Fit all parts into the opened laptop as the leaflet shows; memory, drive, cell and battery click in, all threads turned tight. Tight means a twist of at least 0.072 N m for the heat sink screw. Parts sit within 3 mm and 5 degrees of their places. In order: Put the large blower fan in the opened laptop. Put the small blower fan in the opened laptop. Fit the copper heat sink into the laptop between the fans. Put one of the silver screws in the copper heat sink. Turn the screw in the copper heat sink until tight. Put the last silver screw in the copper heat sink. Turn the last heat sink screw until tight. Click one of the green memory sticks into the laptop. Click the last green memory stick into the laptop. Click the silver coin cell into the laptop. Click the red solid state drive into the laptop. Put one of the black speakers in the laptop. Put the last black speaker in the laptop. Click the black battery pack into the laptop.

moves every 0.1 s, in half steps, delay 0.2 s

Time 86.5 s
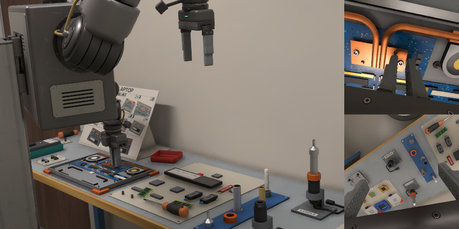C513 R512542580500600500461500592110e507440522 L434656730500600500572500430014e397537730

L501500498500380500500
L500500500500380500500
L500500500500388500500
L498500499499426502500
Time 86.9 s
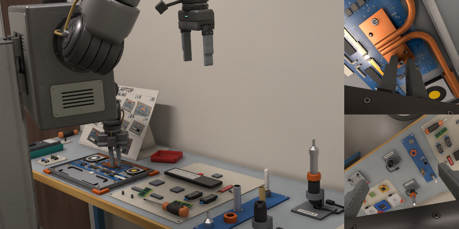C513 R512542580500600500461500592110e507440522 L434656730500600500600500505014e396538729

L500500500499468502500
L501500498500494500500
hold
hold
